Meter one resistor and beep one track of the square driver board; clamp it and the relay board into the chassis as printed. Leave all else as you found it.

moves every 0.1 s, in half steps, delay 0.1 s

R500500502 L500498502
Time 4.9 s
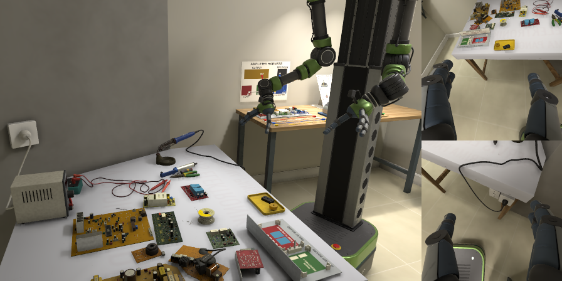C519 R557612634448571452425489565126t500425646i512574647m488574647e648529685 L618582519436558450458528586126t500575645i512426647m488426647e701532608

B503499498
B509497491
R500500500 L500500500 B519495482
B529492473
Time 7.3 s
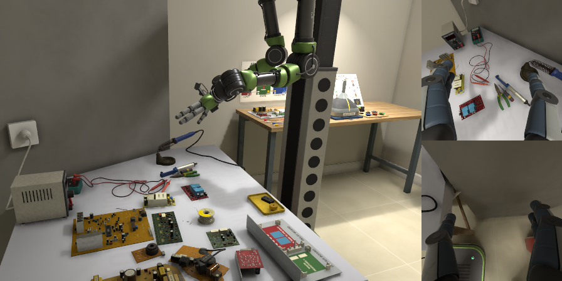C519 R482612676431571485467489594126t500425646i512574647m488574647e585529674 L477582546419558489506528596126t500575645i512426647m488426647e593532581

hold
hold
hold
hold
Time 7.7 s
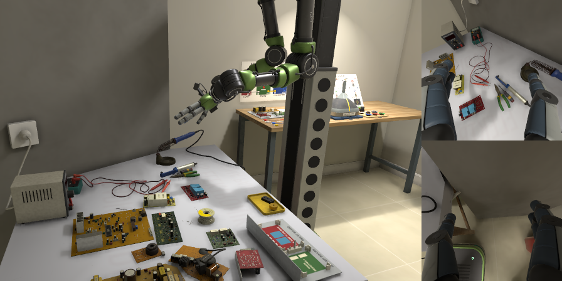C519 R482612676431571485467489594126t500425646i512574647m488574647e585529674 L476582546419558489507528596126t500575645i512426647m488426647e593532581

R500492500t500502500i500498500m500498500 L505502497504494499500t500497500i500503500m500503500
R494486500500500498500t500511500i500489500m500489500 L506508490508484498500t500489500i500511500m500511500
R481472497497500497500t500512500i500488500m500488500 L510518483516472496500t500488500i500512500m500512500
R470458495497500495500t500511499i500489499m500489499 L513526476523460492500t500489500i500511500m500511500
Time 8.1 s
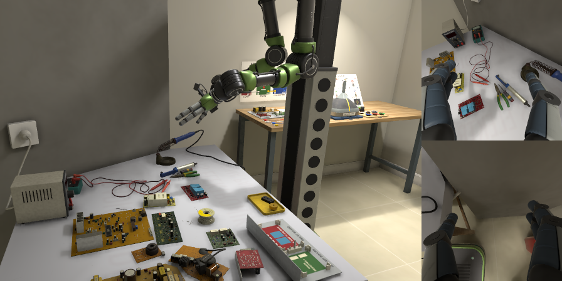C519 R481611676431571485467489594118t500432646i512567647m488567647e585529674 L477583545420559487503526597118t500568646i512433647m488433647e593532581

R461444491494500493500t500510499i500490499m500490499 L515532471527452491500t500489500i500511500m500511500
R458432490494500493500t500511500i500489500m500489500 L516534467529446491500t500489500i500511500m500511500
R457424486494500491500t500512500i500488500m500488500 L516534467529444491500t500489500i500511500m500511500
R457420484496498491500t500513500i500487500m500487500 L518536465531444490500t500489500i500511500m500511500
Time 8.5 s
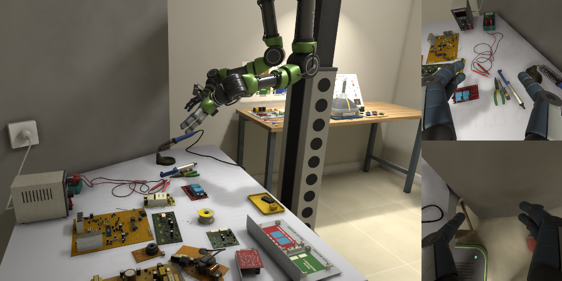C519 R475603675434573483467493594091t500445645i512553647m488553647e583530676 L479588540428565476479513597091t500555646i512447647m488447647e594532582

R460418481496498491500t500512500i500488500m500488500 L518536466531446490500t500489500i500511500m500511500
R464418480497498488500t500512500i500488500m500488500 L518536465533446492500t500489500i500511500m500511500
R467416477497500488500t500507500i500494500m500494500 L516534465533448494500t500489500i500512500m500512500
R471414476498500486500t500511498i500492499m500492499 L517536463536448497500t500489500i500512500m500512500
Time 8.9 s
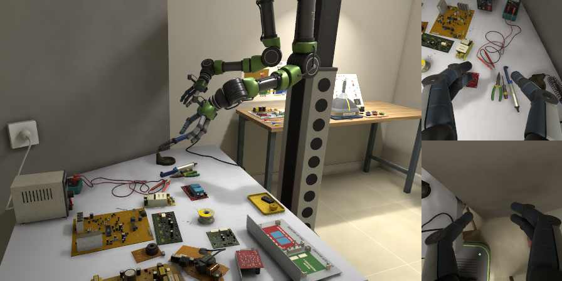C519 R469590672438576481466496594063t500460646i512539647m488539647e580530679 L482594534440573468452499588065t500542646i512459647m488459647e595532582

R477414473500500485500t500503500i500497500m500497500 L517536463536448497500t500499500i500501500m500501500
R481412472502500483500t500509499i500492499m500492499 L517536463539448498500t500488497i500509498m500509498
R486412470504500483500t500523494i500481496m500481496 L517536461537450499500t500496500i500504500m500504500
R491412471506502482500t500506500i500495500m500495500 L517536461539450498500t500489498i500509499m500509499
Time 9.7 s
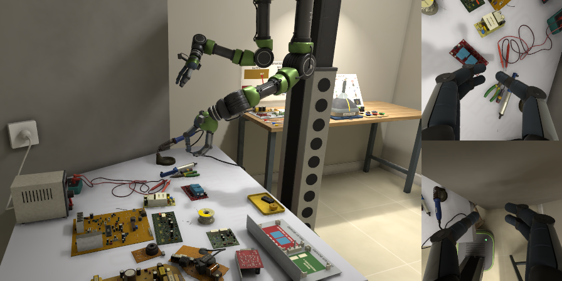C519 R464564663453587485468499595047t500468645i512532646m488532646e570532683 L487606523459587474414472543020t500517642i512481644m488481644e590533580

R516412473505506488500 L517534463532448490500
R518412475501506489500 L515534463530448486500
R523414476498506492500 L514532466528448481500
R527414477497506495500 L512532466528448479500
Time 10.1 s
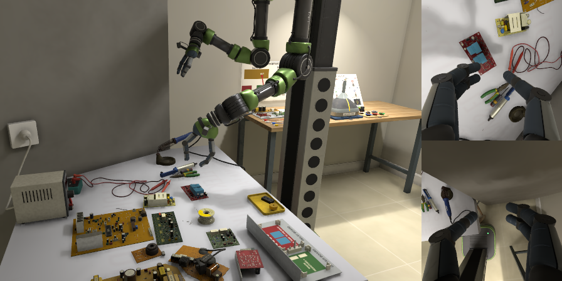C519 R466550659458590489471499596050t500466645i512533646m488533646e565533684 L490612517470593480405472513040t500529645i512472646m488472646e586533577

R533416477495506497500 L512530466527448477500
R538418478496506499500 L512530466527448477500
R538426480494504500500 L514530466527448477500
R535434483496504499500 L514530467527448477500
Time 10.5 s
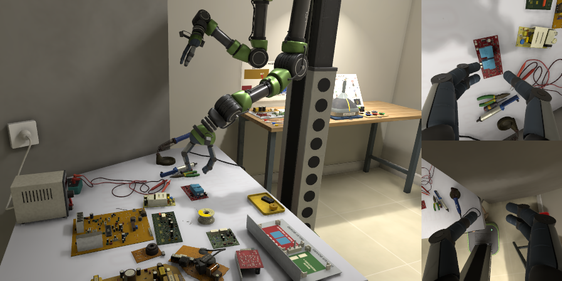C519 R471537655459591488475501597050t500466645i512533646m488533646e562533684 L492617512487598488403485483040t500529645i512472646m488472646e580533572

R528450487496502499500 L512526472522456480500
R521464493 L509518479517466485500
R512480497 L505510488510480491500
L505504495
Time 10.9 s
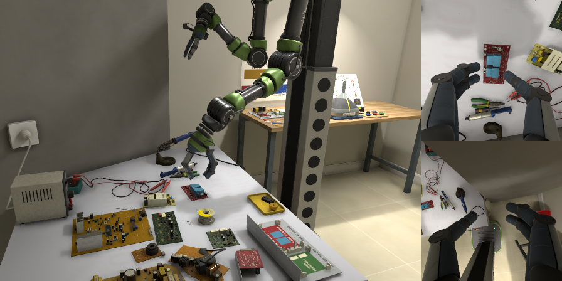C519 R475530653459591487476503597050t500466645i512533646m488533646e561533684 L494621507498600499408498460040t500529645i512472646m488472646e573531566

R504496501 L502500500501496498500
hold
hold
hold
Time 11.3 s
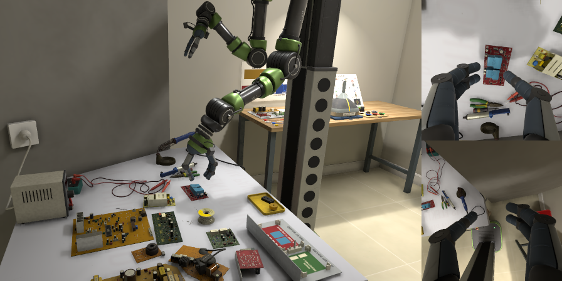C519 R475529653459590487476503597050t500466645i512533646m488533646e561533684 L494622507500600500410500457040t500529645i512472646m488472646e571531565

hold
hold
R502498501 L502498501
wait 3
L499506502
L495516505
L492532508500502500500
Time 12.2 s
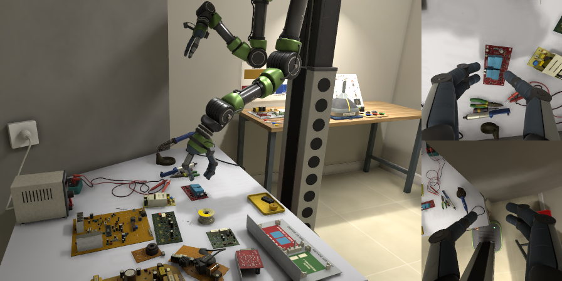C519 R475529653460590487476503597050t500466645i512533646m488533646e561533684 L494622507500600500410500457040t500529645i512472646m488472646e571531565

L488542511
L490544511
L494540508500502500500
L499532504
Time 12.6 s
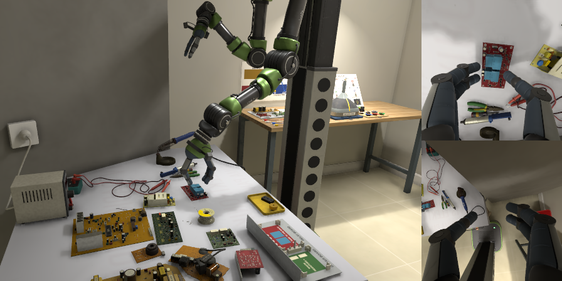C519 R475529653460590487476503597050t500466645i512533646m488533646e561533684 L492628508500600500409500458040t500529645i512472646m488472646e568530562

L500522502
hold
hold
hold
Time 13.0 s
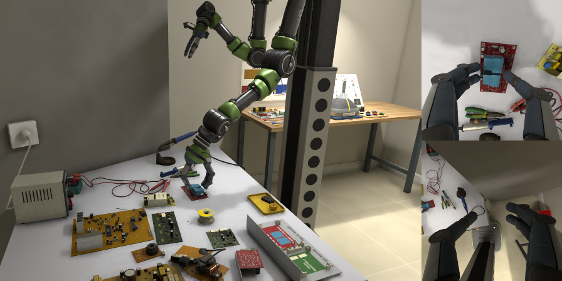C519 R475529653460590487476503597050t500466645i512533646m488533646e561533684 L492632509500600500409500459040t500529645i512472646m488472646e566529561

hold
Lt500496500i500504500m500504500
Lt500489500i500511500m500511500
Lt500488500i500511500m500511500
Lt500499500i500501500m500501500
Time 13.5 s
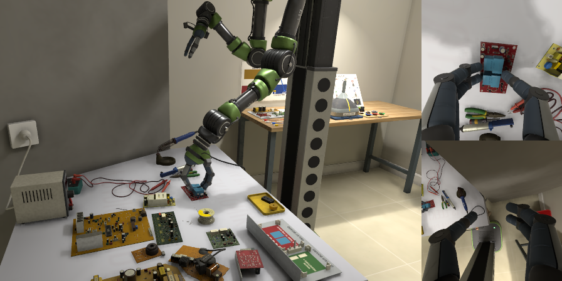C519 R475529653460590487476503597050t500466645i512533646m488533646e561533684 L492632509500600500409500459030t500524646i512478647m488477647e565529561

Lt500496498i500501499m500503499
Lt500492497i500505498m500507498
Lt500489497i500508498m500509498
Lt500489497i500509498m500510497
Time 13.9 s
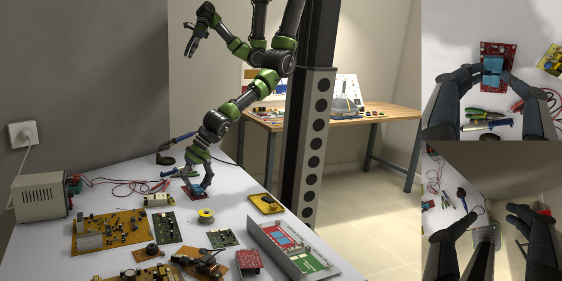C519 R475529653460590487476503597050t500466645i512533646m488533646e561533684 L492632509500600500409500459029t500523645i512478646m488477647e565529561

Lt500489497m500511497
Lt500488497i500509498
Lt500487496i500510497
hold
Lt500486496i500512497m500511497
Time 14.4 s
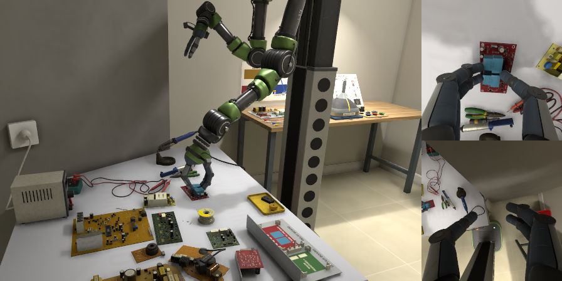C519 R475529653460590487476503597050t500466645i512533646m488533646e561533684 L492632509500600500409500459027t500523645i512479647m488478647e565529561

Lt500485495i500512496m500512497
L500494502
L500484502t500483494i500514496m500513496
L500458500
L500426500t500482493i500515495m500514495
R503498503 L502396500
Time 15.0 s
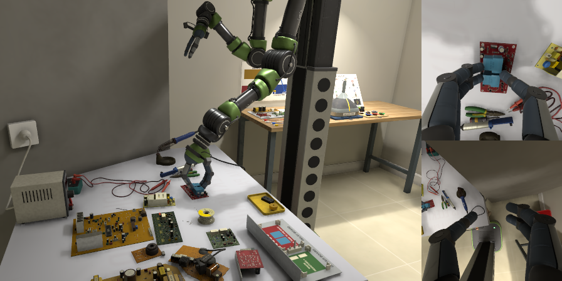C519 R475529653460590487476503597050t500466645i512533646m488533646e561533684 L492631509500600500409500459027t500522645i512479647m488479647e566530561

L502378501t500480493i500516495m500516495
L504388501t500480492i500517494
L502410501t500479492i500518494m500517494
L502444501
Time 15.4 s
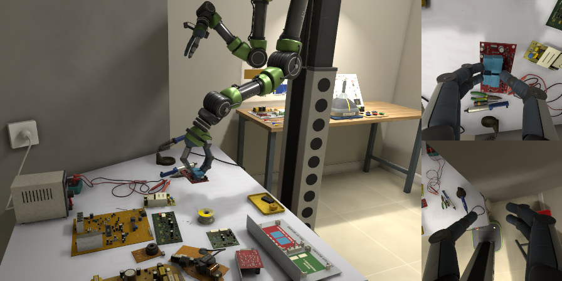C519 R476529653459590487476503597050t500466645i512533646m488533646e561533684 L492614509500600500409500459026t500522645i512479647m488479647e573531567

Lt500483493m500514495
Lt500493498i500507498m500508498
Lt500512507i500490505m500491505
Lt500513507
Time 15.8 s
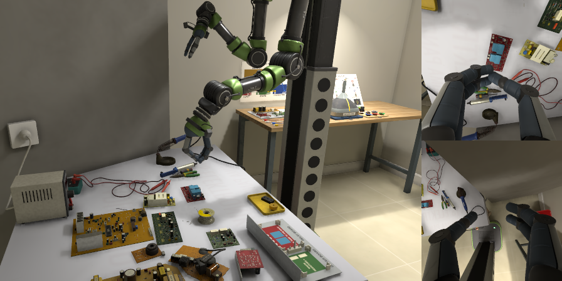C519 R475529653460590487476503597050t500466645i512533646m488533646e561533684 L492607509500600500409500459000t500503638i512495642m488494642e575532568

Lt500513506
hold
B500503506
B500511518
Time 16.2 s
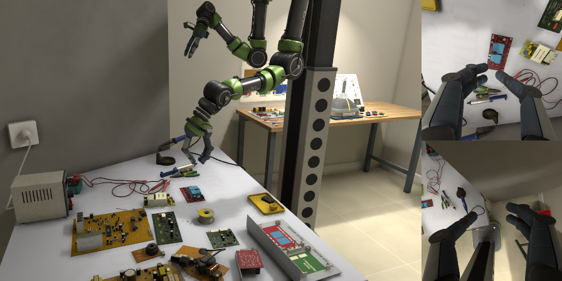C519 R476529653460590487476503597050t500466645i512533646m488533646e561533684 L492607509500600500409500459014t500516645i512485647m488485646e575532568

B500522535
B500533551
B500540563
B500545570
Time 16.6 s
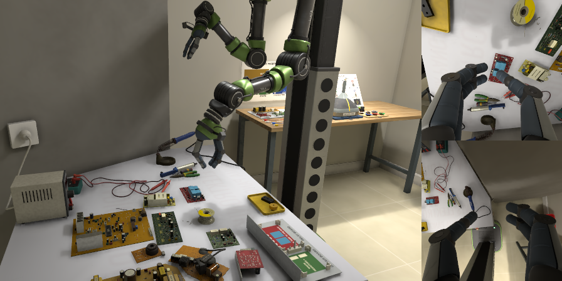C519 R476529637461590483467504594050t500466645i512533646m488533646e559533673 L505607495500600499413500451015t500517645i512485647m488485646e582532559

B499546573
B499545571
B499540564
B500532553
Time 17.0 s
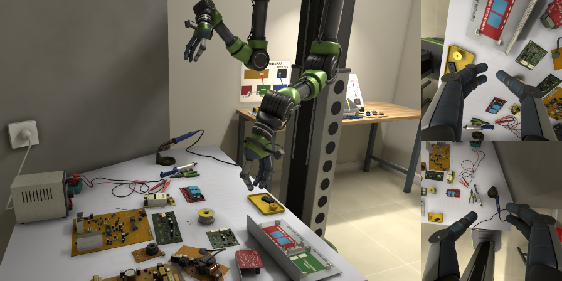C519 R484529593465591476449503586050t500466645i512533646m488533646e557533648 L541608460500600500425500434015t500517645i512485647m488485646e603532541

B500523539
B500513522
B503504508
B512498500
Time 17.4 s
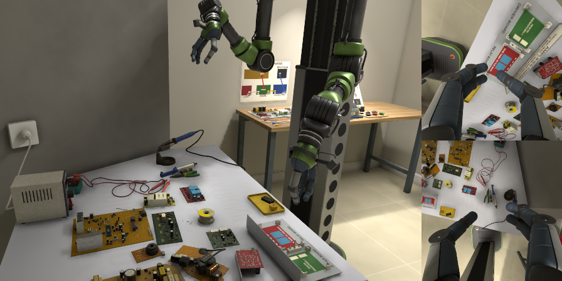C519 R493528571468590472439503579050t500466645i512533646m488533646e558533633 L565608445500600500433500426015t500517645i512485647m488485646e617532533

B525496499
B538495500
B547494501
B552493500
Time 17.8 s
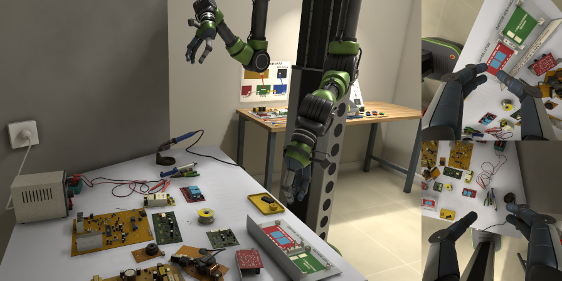C519 R485528569468590471439503579050t500466645i512533646m488533646e550533629 L558606443500600499433499426015t500517645i512485647m488485646e609532528

B553493500
B550493500
B543494500
B533495500
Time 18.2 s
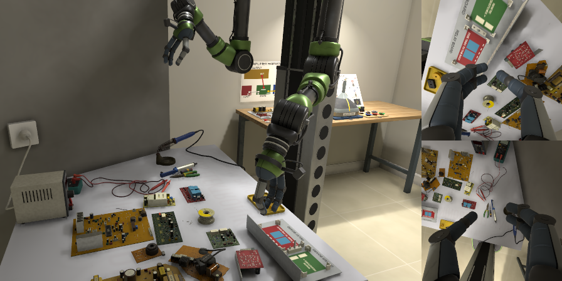C519 R464529555468591472439503579050t500466645i512533646m488533646e531533619 L537608430500600500433501426015t500517645i512485647m488485646e590532518

B520497500
hold
hold
hold
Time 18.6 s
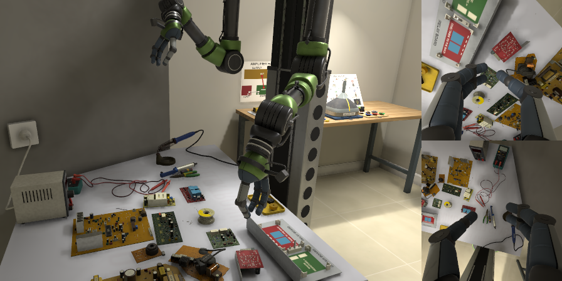C519 R456529552469591472439503579050t500466645i512533646m488533646e523533614 L529608426500600500433500426015t500517645i512485647m488485646e582532514

hold
hold
hold
hold
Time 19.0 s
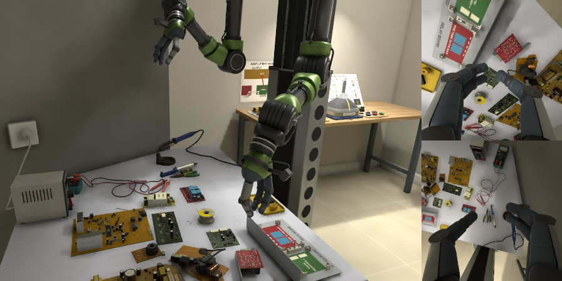C519 R458528552468590472439503579050t500466645i512533646m488533646e523533614 L531607427500600500433500426015t500517645i512485647m488485646e582532513

hold
hold
hold
hold
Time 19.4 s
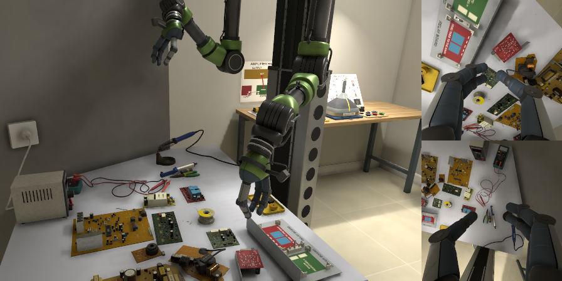C519 R457529552468591472439503579050t500466645i512533646m488533646e523533614 L530607426500600500433500426015t500517645i512485647m488485646e582532513

hold
hold
L501502506500508498500t500506500i500494500m500494500
L505506511498518499500t500512500i500488500m500487500
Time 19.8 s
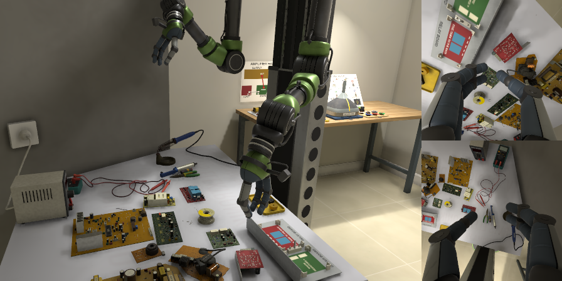C519 R457529552468590472439503579050t500466645i512533646m488533646e523533614 L530607426500600500433500426015t500517645i512485647m488485646e582532513

L509514520495534495500
L511520526494546493500m500492500
L512524530492556492500
L510526531492560494500
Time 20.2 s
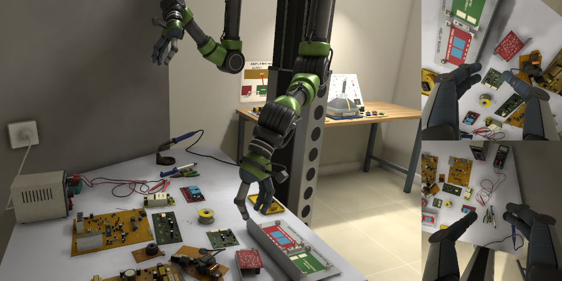C519 R457529552468590472439503579050t500466645i512533646m488533646e523533614 L531609428502600498423500436037t500528646i512474647m488473647e583532515

L503522528489562497500
L498520525485562500500
L493516522482562502500
L489514521481560505500
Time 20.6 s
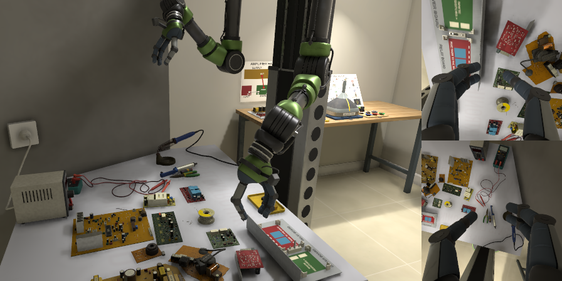C519 R457529552468590472439503579050t500466645i512533646m488533646e523533614 L531613433504600492407500464039t500529646i512473647m488472647e584532517

L485510520477560508500
L480506518474558511500
L475502517472556513500
L471498516471554516500
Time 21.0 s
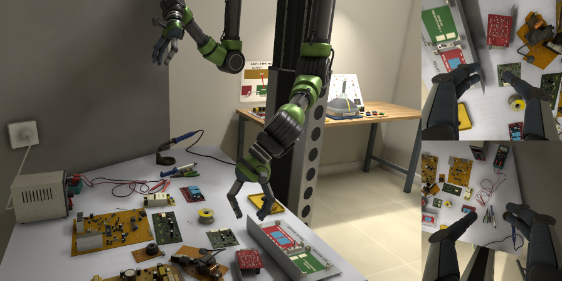C519 R457529552468590472439503579050t500466645i512533646m488533646e523533614 L529615435496598480400495495039t500529646i512473647m488472647e586533520

L469496514471554516500
L467498517470554514500
L464502520474556504500
L461506524476558496500
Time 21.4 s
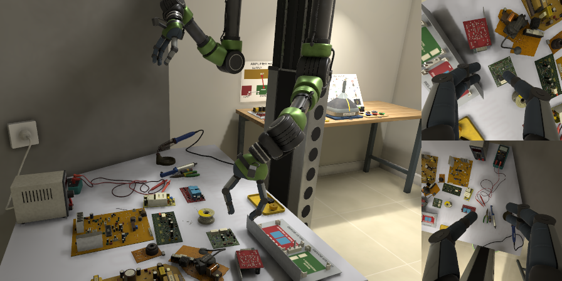C519 R457529552468590472439503579050t500466645i512533646m488533646e523533614 L524615437481593469404489526039t500529646i512473647m488472647e587533522

L459508527479558489500
L458512529482558484500
L458512529481558482500
L458510529481558480500
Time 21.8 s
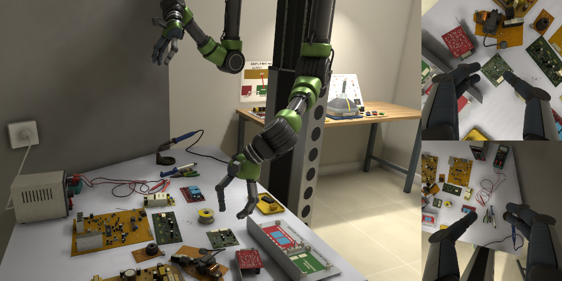C519 R457529552468590472439503579050t500466645i512533646m488533646e523533614 L518616441474590465416497554039t500529646i512473647m488472647e586533520

L461510533483560482500
L461508535483560482500
L462508538485560483500
L463510540485560483500
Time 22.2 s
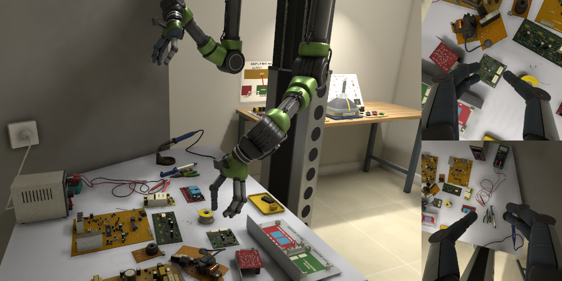C519 R457529552468590472439503579050t500466645i512533646m488533646e523533614 L511618446472589464438512577039t500529646i512473647m488472647e583532517

L462508538485560483500
L463508540486560485500
L465508542488560485500
L468506543490562484500
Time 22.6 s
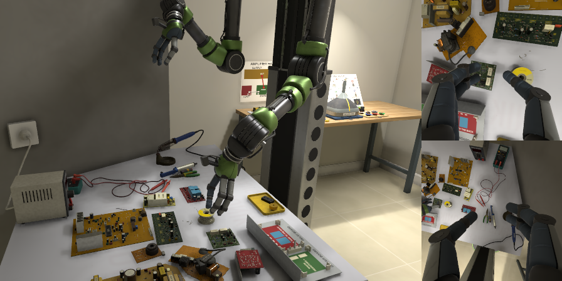C519 R457529552468590472439503579050t500466645i512533646m488533646e523533614 L505620452469589466467523591039t500529646i512473647m488472647e580532515

L470506545490562484500
L471506547490562484500
L472506552492560484500
L472508559494560483500
